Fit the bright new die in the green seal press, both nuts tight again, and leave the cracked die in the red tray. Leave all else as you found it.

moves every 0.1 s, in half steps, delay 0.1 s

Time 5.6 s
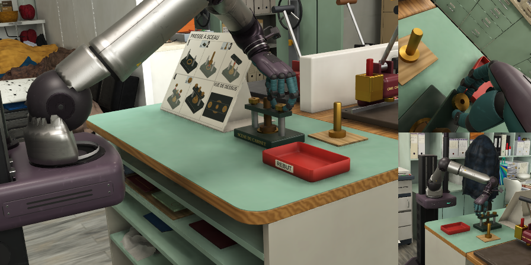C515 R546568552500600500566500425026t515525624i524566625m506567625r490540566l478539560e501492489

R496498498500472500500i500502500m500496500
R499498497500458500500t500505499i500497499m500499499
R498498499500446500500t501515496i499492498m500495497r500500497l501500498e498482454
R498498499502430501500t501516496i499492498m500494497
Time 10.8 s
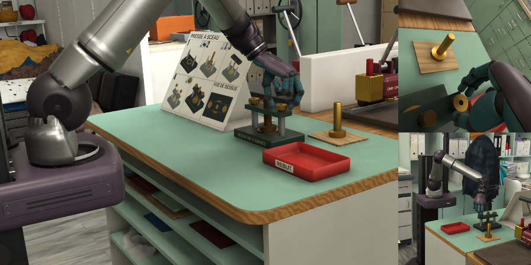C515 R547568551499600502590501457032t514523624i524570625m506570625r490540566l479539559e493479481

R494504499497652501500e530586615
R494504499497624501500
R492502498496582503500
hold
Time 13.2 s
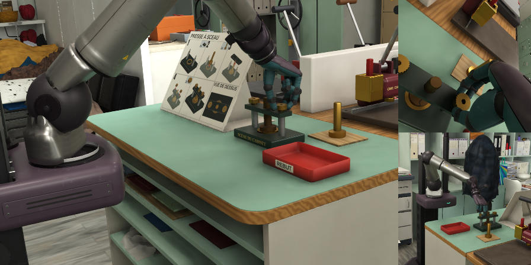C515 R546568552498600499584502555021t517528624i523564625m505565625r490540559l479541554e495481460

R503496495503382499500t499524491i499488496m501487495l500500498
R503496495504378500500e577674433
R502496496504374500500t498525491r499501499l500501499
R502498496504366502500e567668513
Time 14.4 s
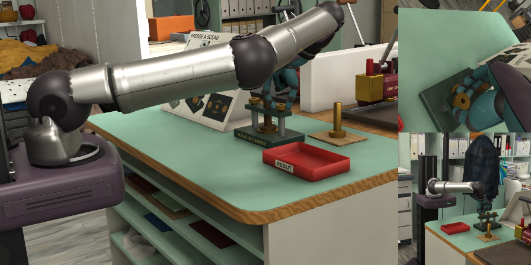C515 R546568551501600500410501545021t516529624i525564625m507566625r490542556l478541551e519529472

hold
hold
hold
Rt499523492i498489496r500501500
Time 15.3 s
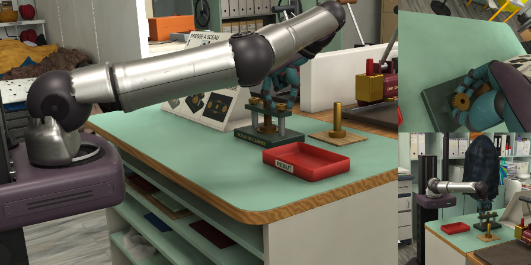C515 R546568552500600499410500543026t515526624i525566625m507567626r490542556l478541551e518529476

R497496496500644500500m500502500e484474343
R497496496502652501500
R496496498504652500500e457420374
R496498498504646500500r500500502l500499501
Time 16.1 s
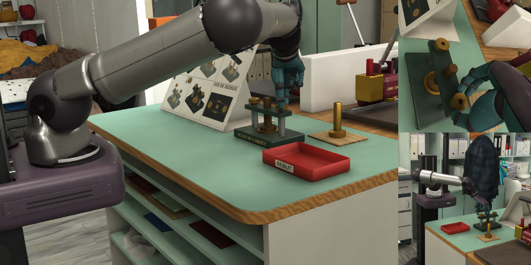C515 R547567552499600498532502595031t515524624i524569625m507570626r490541559l479539553e508507444

R496500500501622498500r500500504l500500502e395328627
R498496499502628496500r500501503l500500502e391352654
R501492498502636496500r500500502
R504488495503644495500r500500502l500500502
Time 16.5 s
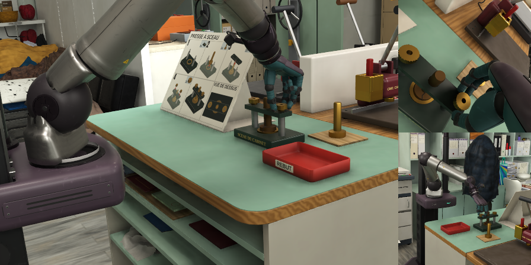C515 R546568552498600498582503557031t515524624i524569625m507570626r490540564l478539557e495481459

R504490497503650495500
R504492497500652496500l500500502e501520630
R500496500497654496500e521546626
R498500499496654498500
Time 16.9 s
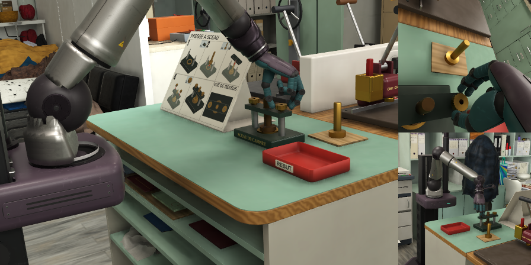C515 R547567552499600502599501484032t515523624i524569625m507570626r490540566l478539559e487474480

R495502497497654501500t500501500
R494504499497652501500t500502500e537590607
R492504498497620501500
R492504498496578503500t500502500
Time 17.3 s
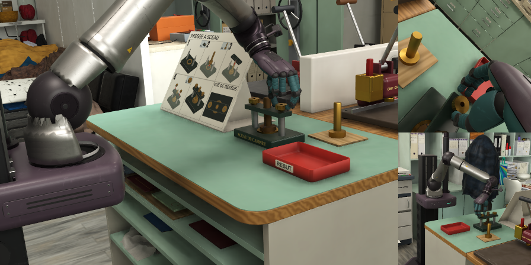C515 R547567552501600502557501418032t515523624i524569625m507570626r490540566l478539560e492484497

hold
hold
Rt500499500
hold
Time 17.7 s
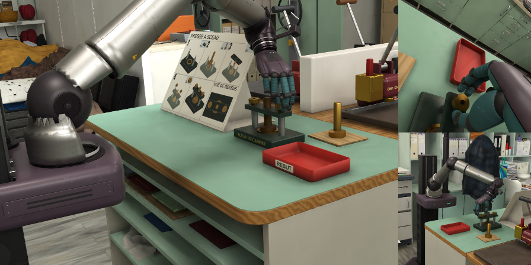C515 R546568552500600500527500404031t515524624i524569625m507570626r490540566l478539560e494490504

R499500497500500500500t500502500i500498500m500497500
R499498497500498500500t500505500i500495500m500494500
R499498497500496500500
R499498497500488500500t499500500i500495500m500494500
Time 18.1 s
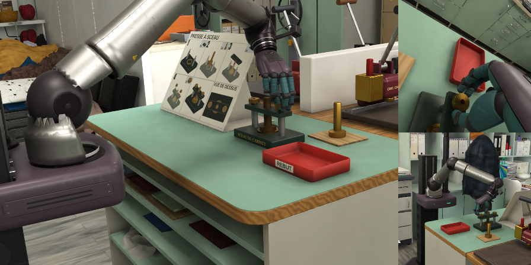C515 R546568552500600500526500404027t515525624i524567625m507568626r490540566l478539560e494491504

R499498497500476500500t500502500i500499500m499498499
R499498497500446500500t501513497i499495498m499494497r500500499l501500499
R498498499502408501500t502524493i498491497m499490495r500500497l501500497e479446443
R499498497500376500500t502529490i498487496m500487495
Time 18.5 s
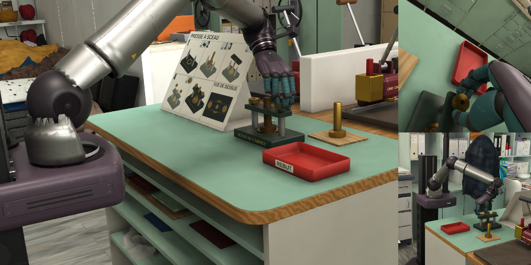C515 R546568552500600500537500407024t516526625i524565625m506565626r490540566l478539560e493489502

R499496497500358500500t502527490m500487495r500500497l501500497e472428397
R499498497501352498500t502527490r500500497l501501497
R499498497501350498500
R497498496501350498500r500500497l500500498e485462377
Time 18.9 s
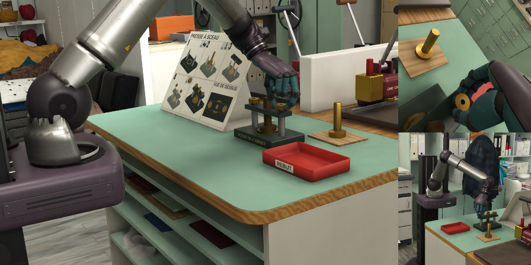C515 R546568552499600500587501451022t516527624i524563625m506564625r490540562l479539556e489478489

R497498496500348500500t501528490r500500497l500500498
R497498496502354501500e528518362
R497498496502364501500e551552360
R497498496503374499500t501527490r499501498l500501499
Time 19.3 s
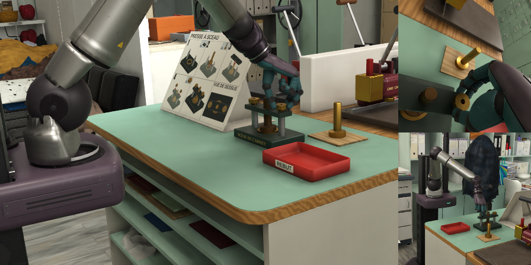C515 R546568552498600499596502527021t516528624i524564625m506564625r491540559l479540553e488474471

R499498497503378499500e589626363
R502498496504380500500
R502496496504378500500r500501499l500501499
R502496496504374502500e589688446
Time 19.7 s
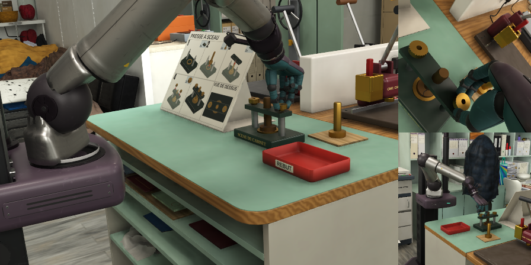C515 R546568552499600498559502581021t514528624i524564625m506565625r490541557l479541552e500489451

R502496496504368502500
R502498496503360504500r500502499
R501498498503354504500e558628586
R501498498503350504500
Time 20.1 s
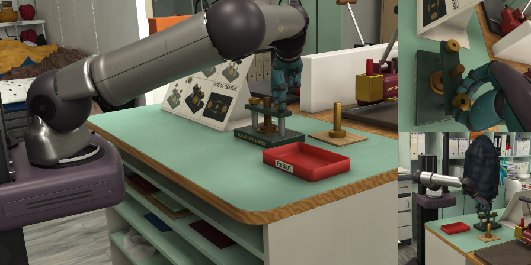C515 R546568552501600498496502600021t515528624i524564625m506565625r490542556l478542551e512515445

R501498498503348504500
R499498497500348504500e515536674
R498498499500368504500i497486495
R498498499500410504500
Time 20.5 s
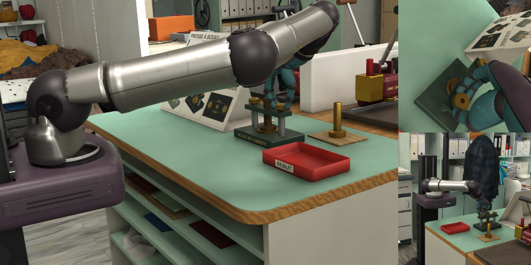C515 R546568552502600499426502568021t516529624i524565626m506565626r490543556l478542551e518526464

hold
R496498498499480502500
hold
hold
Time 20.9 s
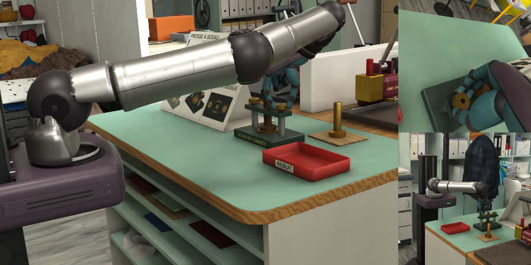C515 R546568552500600500406500535021t516529624i524565625m506565626r490543556l478542551e518528478

hold
R499494497500508500500t500514496i499492498m500492497
R499492497500522500500t500501500i500499500m500499500
R499492497500560500500t500498500i500502500m500502500e506500429
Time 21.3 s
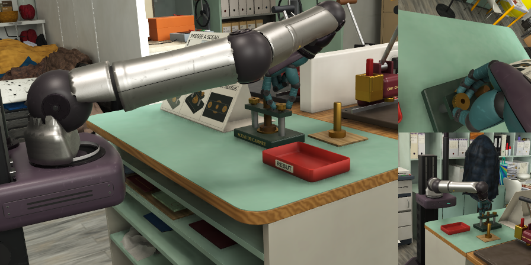C515 R546568552500600500406500535022t516528624i524565625m506565626r490543556l478542551e518528479

R499492497498598499500t500497500i500504500m500504500e503496385
R499494497500630500500t500497500i500504500m500504500e495484352
R499496497502646501500m500503500
R496498498503652499500e465440354
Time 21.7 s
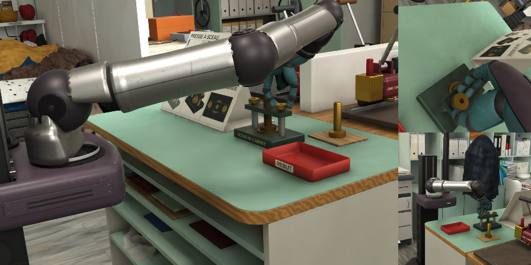C515 R547567552501600498427502569029t516525624i524569626m506569626r490543556l478542551e518526465

R496498498504652500500r500499502l500500503
R495498497504646500500
R496500498504638500500r500498506l500499503e428348465
R496500498504630500500r500499503l501497504
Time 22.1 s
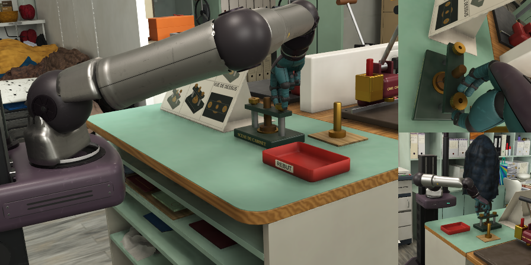C515 R547567552500600498498502600032t515524625i524570626m506570626r490542557l478542553e512514446

R496502498503626499500r500497504e408324560
R496500500503622499500r500498503l500500503
R496500498501622498500r500499503l500500503e387340639
R499494497502626496500r500500502
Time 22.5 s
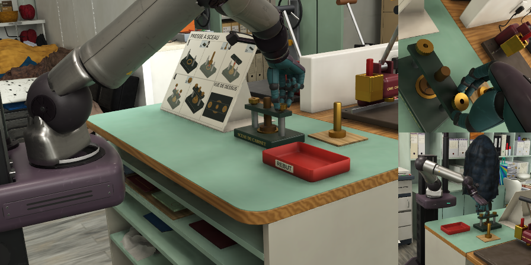C515 R546568552498600498561502579032t515524625i524570626m506570626r490539562l479539557e499488451

R502490496503634495500r500500502e416416648
R504488497503644495500r500501502e448462637
R504490497501650494500e481500629
R503494499500654496500e504526627
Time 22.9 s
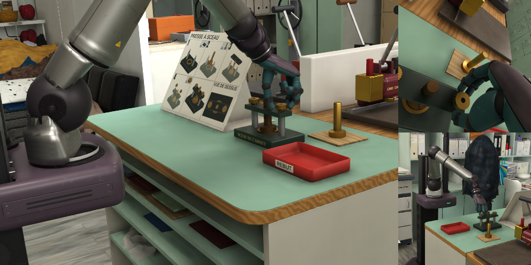C515 R546568552498600500597502523032t515524625i524570626m506570626r490539565l478539559e486472473

R498496499497654496500
R496500498496656498500
R495502497497654501500t500501500e537582616
R494504499497652501500
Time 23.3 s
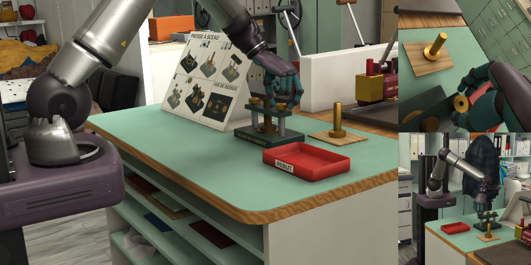C515 R547567552500600502584501446033t515523625i524570626m506570626r490540566l478539559e487477491

R494504499497618501500
R492504498496574503500
hold
R495500497
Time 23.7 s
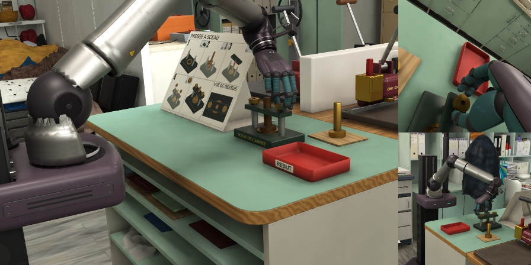C515 R547568552501600501532501405032t515524625i524570626m506570626r490540566l478539559e492488504

hold
hold
R499500497500498500500t500504500i500496500m500495500
R499500497500494500500t500506500i500494500m500494500
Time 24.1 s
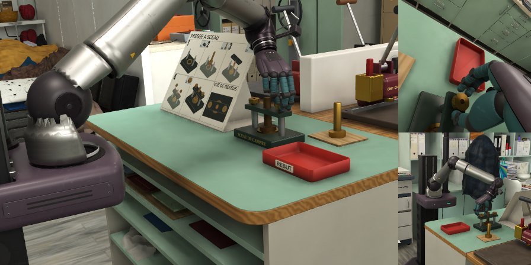C515 R546568552500600500526500404032t515524625i524570626m506570626r490540566l478539559e492490505

R499498497500484500500i500494500m500494500
R499498497500470500500t500500499i500494500m500498500e498484481
R499498497500434500500t500511497i499495498m500495497r500500499
R499498497501398498500t501521493i498491496m500490495r500500497l501500497
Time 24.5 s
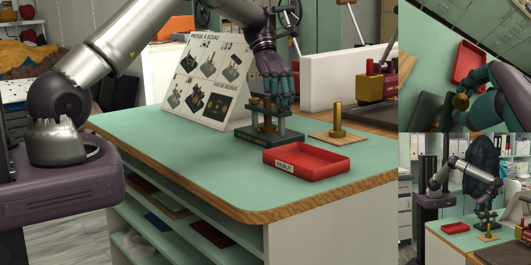C515 R546568552500600500533500405025t516526625i524565626m506566626r490540566l478539559e492488505

R499498497501368498500t501526492i498490496m500489495e470426412
R499496497500354500500i498490497r500500497
R499496497500350500500t501526492i498489497m499489496r500500497l501501497
R499496497500348500500t502527490i498488496m499488495e477450384
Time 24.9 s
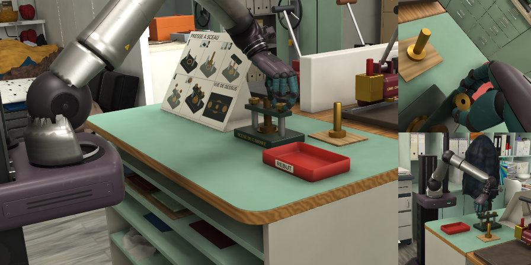C515 R546568552500600501580501440022t516527624i524564625m506564625r490540563l479539557e488479493

R497496496500348500500t502528490r500500497
R497496496501348498500r500500497l500500498e508490370
R497498496503358499500t501527490l500500498
R499498497503366499500e565560358
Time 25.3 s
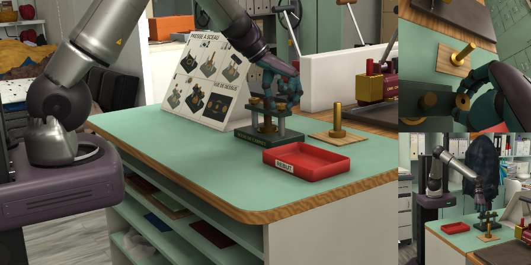C515 R546568552498600499599502515021t517528624i524564625m505564625r491540560l479540554e485472476

R499498497503376499500t500526491i498487496r499501498l500501498e589600354
R501496498504380500500
R502496496504382500500
R502496496504378500500t500526491r500501499l500501499e600688411
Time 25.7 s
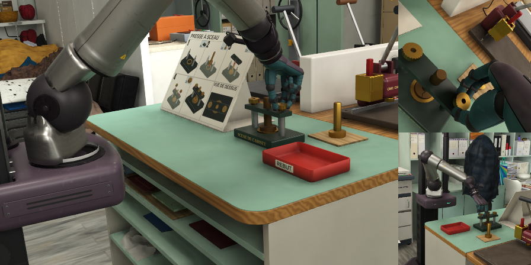C515 R546568552499600498567502574021t516529624i524565625m505565625r490541557l479541552e496483455

R501496498504374502500
R501496498504364502500
R501496498503356504500t499526491r500502499e569654554
R501496498503350504500
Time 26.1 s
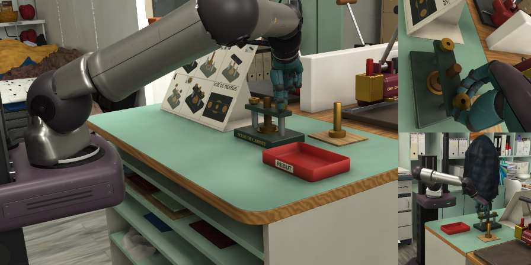C515 R546568552501600498508502600021t516528624i524565625m505564625r490541556l478542551e510509445

R501498498502348505500
R500498500502346505500e526556664
R498496499500350504500
R498496499500382504500
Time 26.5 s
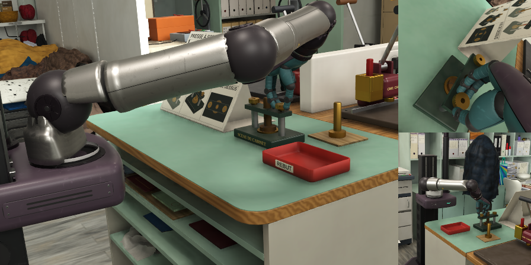C515 R546568552502600499435502576021t517529624i524565625m505565625r490543556l478542551e518525461

R496496498500426504500
hold
Rt498525490i498485495
hold
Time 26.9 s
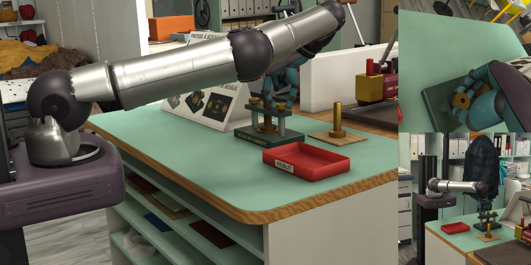C515 R547568552500600500406500535021t516529624i524565625m505565625r490543556l478542551e518527478

hold
R498494499500508500500t499522492i498488496m500489496
R498492499500522500500t500509498i499495499m500495499
R498490499500560500500t501500500i500501500m500501500e507500432
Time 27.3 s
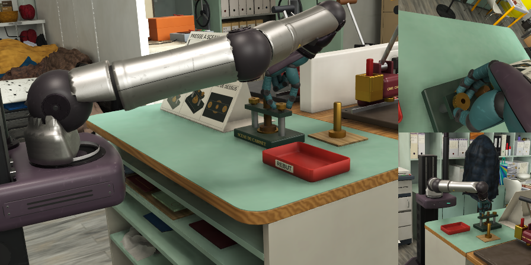C515 R546568552500600500406500534021t515529624i524564625m505565625r490543556l478542551e518527479

R498492499500600500500t501498500i500503500m500503500e504494384
R498492499500632500500t500496500i500504500m500504500e494482350
R499496497500648500500m500503500e479462343
R497496496503654499500t500498500i500502500
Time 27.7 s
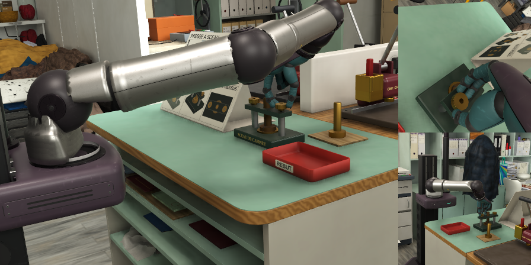C515 R547567552500600498427501569028t515526624i524568626m505568626r490543556l478542551e518525465

R496498498503654499500r500499502l500499501e448402383
R495498497504648500500m501500500r500498506l500498505
R495500497504640500500i499500500r500498505l500498504
R496502498505632498500l501499506e411322523
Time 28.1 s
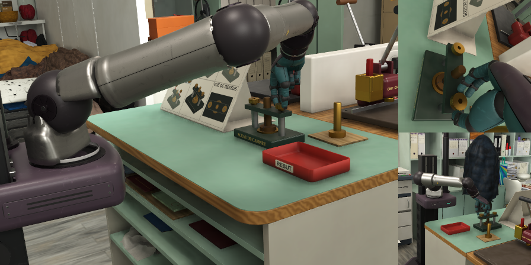C515 R547566552500600497499503600031t515524624i524570626m505570626r490542558l478541552e512513446

R496502498503626499500r500498503
R496502498503624499500r500498503l501500504
R499498497501624498500r500499503l500500502e393356632
R502494496502628496500
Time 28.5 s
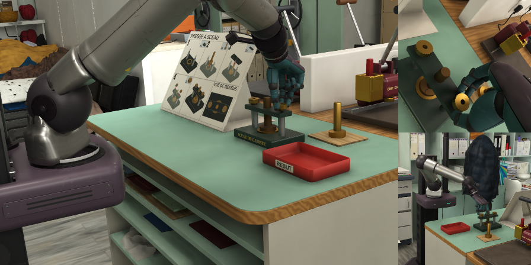C515 R546568552498600499563502578031t515524624i523570626m506570626r490539563l479539558e498486453

R503490495501636494500r500501501e432436634
R504490495501644494500r500501501
R504490497500652496500r500501501
R503494499500654496500r500500501e509530627
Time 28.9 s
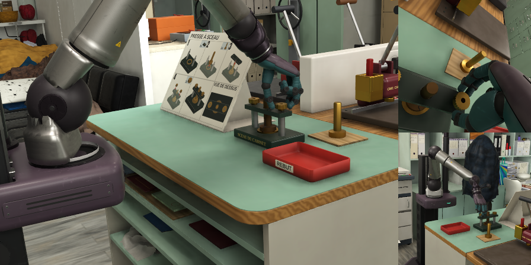C515 R546568552498600500598502520031t515524624i523570626m506570626r490540565l479539559e486473473

R498496499497656496500
R496500498496656498500
R495502497496656500500e538586617
R495504497496648500500t500501500
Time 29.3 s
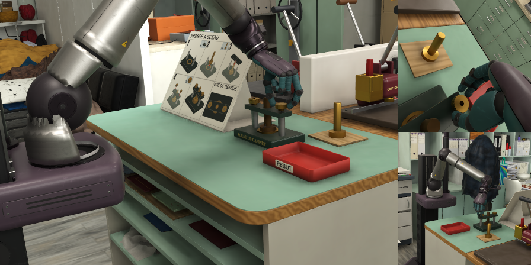C515 R547567552500600502582502443032t515523624i523570626m506570626r490540566l479539559e488478491

R494504499497610501500
R494502499497566501500
R495500497
hold
